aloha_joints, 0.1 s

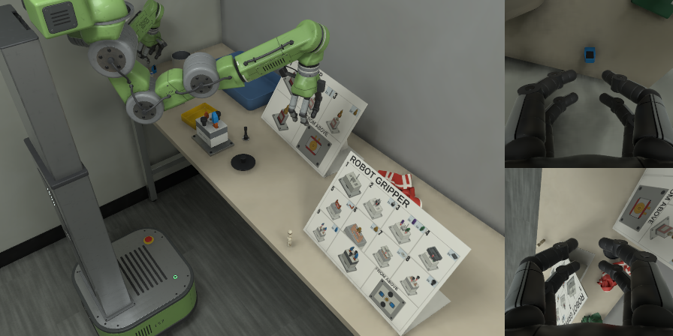R joints 30 19 82 13 117 151 67, 521 -452 320, 0 0 -100, 94 34 0, 27, tips 19 -21 146, 18 21 147, -18 22 147, -18 -21 147. L joints 35 29 8 60 127 111 123, 488 572 78, -8 30 -95, -96 -27 0, 32, tips 19 24 146, 18 -24 146, -18 -23 146, -18 24 147. Torso joints 805. Base. Camera -256 -1252 1124, 43 60 -68, 81 -59 -1
[0.614, 0.512, 0.148, 1.042, 2.218, 1.940, 2.153, 0.26, 0.019, 0.024, 0.146, 0.018, -0.024, 0.146, -0.018, -0.023, 0.146, -0.018, 0.024, 0.147, 0.527, 0.332, 1.435, 0.226, 2.045, 2.642, 1.166, 0.21, 0.019, -0.021, 0.146, 0.018, 0.021, 0.147, -0.018, 0.022, 0.147, -0.018, -0.021, 0.147, 0.805, 0.000, 0.000, 0.000]

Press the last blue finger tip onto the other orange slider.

[0.614, 0.512, 0.148, 1.042, 2.218, 1.940, 2.154, 0.26, 0.019, 0.024, 0.146, 0.018, -0.024, 0.146, -0.018, -0.024, 0.146, -0.018, 0.024, 0.146, 0.528, 0.332, 1.434, 0.226, 2.045, 2.642, 1.166, 0.21, 0.019, -0.022, 0.146, 0.018, 0.021, 0.146, -0.018, 0.022, 0.147, -0.018, -0.021, 0.147, 0.805, 0.000, 0.000, 0.000]
